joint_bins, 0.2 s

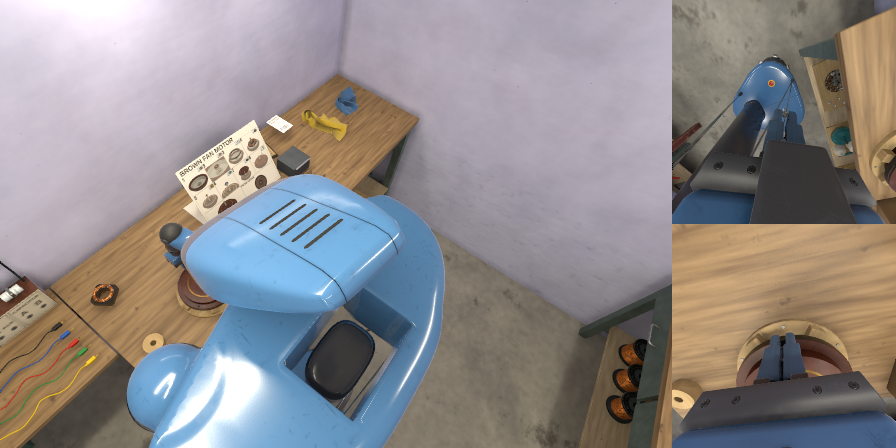R joints -15 26 71 0 -97 -165, 578 -84 71, 1 0 -100, 0 -100 0, 8. L joints -12 -39 140 -2 -101 69, 202 200 100, 2 4 -100, 84 -54 0, 8. Torso joints 758. Base. Camera -145 198 1380, 25 -51 -83, -81 -58 11

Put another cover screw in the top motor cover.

128 128 128 128 128 128 49 128 128 128 128 128 128 0 128 128 128 128
